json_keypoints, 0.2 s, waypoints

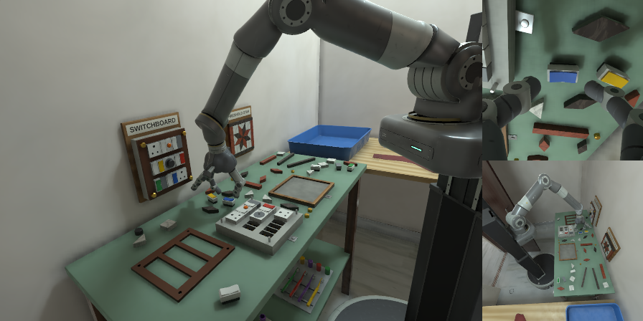R 614 -226 887, -6 -20 -98, 89 -45 4, 52, tips 0 -38 176, 30 124 157, 0 37 178, -30 124 158. Base. Camera 532 602 1291, 2 -94 -33, -100 0 -8
{"arm": {"points": [621.3, -201.8, 1004.6, 581.7, -209.7, 886.0, 645.6, -242.4, 888.6], "thumb": [0.0, -38.4, 176.3], "index": [30.3, 124.4, 157.1], "middle": [0.0, 36.8, 177.9], "ring": [-30.3, 123.7, 158.0]}, "base": [0.0, 0.0, 0.000]}

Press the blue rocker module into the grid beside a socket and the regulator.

{"arm": {"points": [619.8, -206.7, 984.0, 580.1, -214.7, 865.3, 645.2, -247.2, 868.1], "thumb": [0.0, -38.0, 176.1], "index": [30.3, 125.8, 155.7], "middle": [0.0, 36.9, 178.0], "ring": [-30.3, 125.0, 157.0]}, "base": [0.7, 0.0, 0.000]}
